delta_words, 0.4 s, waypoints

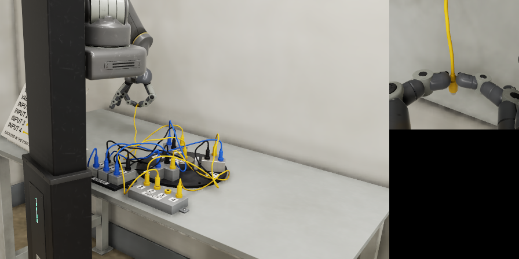R -215 496 1898, -2 100 2, -99 -3 15, 6, tips 0 -17 157, 30 101 174, 0 12 160, -30 95 176. Base. Camera 636, 2 30 96, 100 -6 0

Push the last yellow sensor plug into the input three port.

R right 37 up 49 near 63 tipnear 12 cw 23 tipleft 4 close 6t500516490i500497502m500474482r500500500 B500500500
